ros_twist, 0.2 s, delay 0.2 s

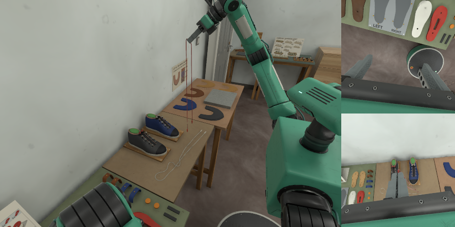R 575 -203 672, 71 3 -71, 3 -100 -2, 1. L 456 533 367, 0 0 -100, 0 -100 0, 110. Base. Camera 314 599 817, 35 -76 -54, -91 -41 -2

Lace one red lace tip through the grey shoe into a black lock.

right_twist: {linear: {x: 0.009, y: -0.245, z: -0.001}, angular: {x: 0.00, y: 0.00, z: -0.18}}
right_gripper: {position: 0.000}
left_twist: {linear: {x: 0.000, y: 0.000, z: 0.000}, angular: {x: 0.00, y: 0.00, z: 0.00}}
left_gripper: {position: 0.110}
cmd_vel: {linear: {x: 0.000, y: 0.000}, angular: {z: 0.00}}
